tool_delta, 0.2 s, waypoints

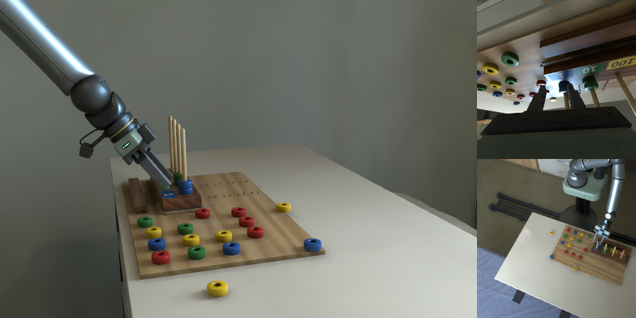R -157 294 1027, 60 80 4, -6 -1 100, 42. Base. Camera 371, 0 24 97, 100 2 0

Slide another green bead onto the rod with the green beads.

R495447511515500518500 B500500500
